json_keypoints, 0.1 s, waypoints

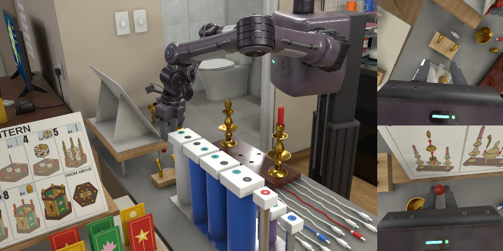R 569 -156 84, 47 16 -86, 33 -94 0, 18. L 568 85 211, 12 -12 -98, -71 -71 0, 44. Base. Camera 665 1242 733, -13 -91 -39, -98 17 -5
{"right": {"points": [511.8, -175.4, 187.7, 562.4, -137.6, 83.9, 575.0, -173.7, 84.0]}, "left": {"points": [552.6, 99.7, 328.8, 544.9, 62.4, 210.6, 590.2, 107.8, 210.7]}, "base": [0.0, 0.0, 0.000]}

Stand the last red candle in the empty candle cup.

{"right": {"points": [480.1, -159.4, 242.0, 538.5, -141.8, 138.1, 540.9, -162.6, 138.1]}, "left": {"points": [553.0, 99.6, 329.1, 544.2, 62.9, 210.7, 590.2, 107.6, 210.9]}, "base": [0.0, -0.1, 0.000]}
